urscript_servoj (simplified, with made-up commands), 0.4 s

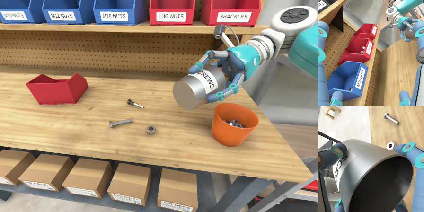R joints 42 14 -19 73 89 -97 107, 444 -38 146, -37 78 -50, 19 -47 -86, 79, tips 0 -48 123, 46 0 123, 0 44 123, -46 0 123. L joints 19 41 31 106 -65 87 -131, 416 349 387, 37 -93 -8, -93 -37 -2, 126, tips 0 73 123, 73 0 123, 0 -73 123, -73 0 123. Torso joints 564. Camera 162 15 292, 79 13 -60, 17 -99 0
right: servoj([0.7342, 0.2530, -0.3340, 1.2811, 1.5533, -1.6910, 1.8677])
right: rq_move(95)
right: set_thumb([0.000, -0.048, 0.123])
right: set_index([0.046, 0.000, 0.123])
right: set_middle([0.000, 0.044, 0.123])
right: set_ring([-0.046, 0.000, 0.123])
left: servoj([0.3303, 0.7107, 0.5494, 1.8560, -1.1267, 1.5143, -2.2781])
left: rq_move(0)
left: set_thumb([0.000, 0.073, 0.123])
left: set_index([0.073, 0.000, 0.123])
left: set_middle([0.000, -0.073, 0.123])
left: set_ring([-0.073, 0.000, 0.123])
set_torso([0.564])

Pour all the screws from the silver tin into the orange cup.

right: servoj([0.7578, 0.2511, -0.4349, 1.3699, 1.3898, -1.6156, 1.7553])
right: rq_move(125)
right: set_thumb([0.000, -0.034, 0.122])
right: set_index([0.027, 0.000, 0.121])
right: set_middle([0.000, 0.026, 0.120])
right: set_ring([-0.025, 0.000, 0.120])
